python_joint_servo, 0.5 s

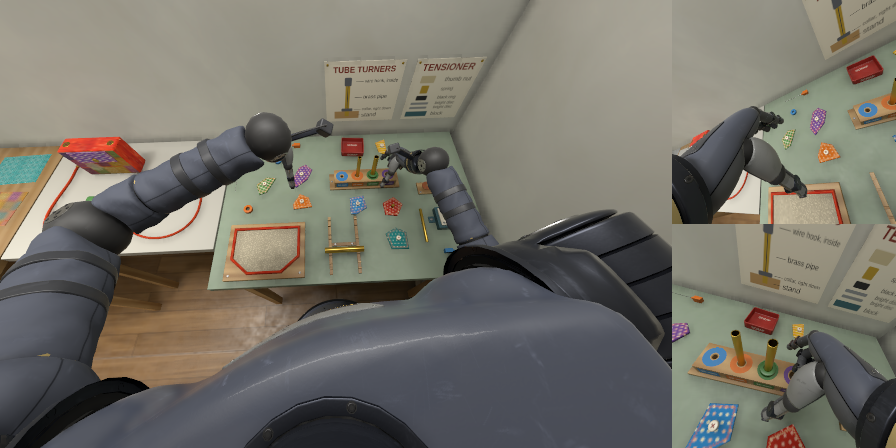R joints -2 27 5 102 30 -58 33, 523 -338 888, 17 37 -91, 91 -42 0, 71, tips 15 -12 123, 15 105 124, 6 44 74, -10 40 66, -21 39 59. L joints 66 15 -78 104 31 -95 79, 518 -28 1036, 0 0 -100, -100 0 0, 96, tips 15 12 123, 21 -106 124, 4 -106 125, -13 -107 122, -28 -104 102. Torso joints 810. Base. Camera 108 -21 1500, 41 -14 -90, -33 -94 0
right.servo_j([-0.031, 0.468, 0.090, 1.779, 0.523, -1.007, 0.579])
right.gripper.move(0.071)
right.move_thumb(0.015, -0.012, 0.123)
right.move_index(0.015, 0.105, 0.124)
right.move_middle(0.006, 0.044, 0.074)
right.move_ring(-0.010, 0.040, 0.066)
right.move_little(-0.021, 0.039, 0.059)
left.servo_j([1.146, 0.256, -1.356, 1.816, 0.545, -1.666, 1.385])
left.gripper.move(0.096)
left.move_thumb(0.015, 0.012, 0.123)
left.move_index(0.021, -0.106, 0.124)
left.move_middle(0.004, -0.106, 0.125)
left.move_ring(-0.013, -0.107, 0.122)
left.move_little(-0.028, -0.104, 0.102)
torso.move(0.810)
base.move(0.000, 0.000, 0.000)

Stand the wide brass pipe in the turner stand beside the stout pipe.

right.servo_j([0.004, 0.513, 0.083, 2.002, 0.475, -1.263, 0.671])
right.gripper.move(0.030)
right.move_thumb(0.016, 0.016, 0.107)
right.move_index(0.016, 0.076, 0.107)
